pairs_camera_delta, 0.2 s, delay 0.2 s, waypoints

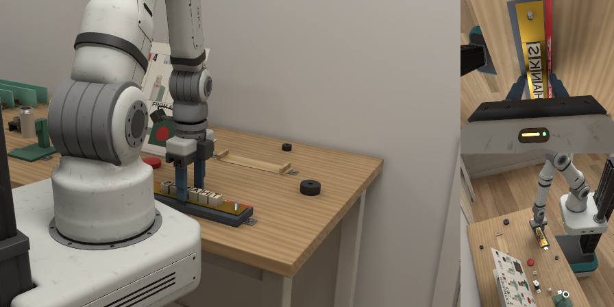R -82 75 1157, -2 94 34, 49 -29 82, 52. Base. Camera 513, 2 -94 -35

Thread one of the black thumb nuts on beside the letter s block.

position x=-34 y=-41 z=-2 rotation rx=+0.5 ry=-17.4 rz=-6.5 grip=-10 | base forward=-1 left=+0 turn_left=+0.1
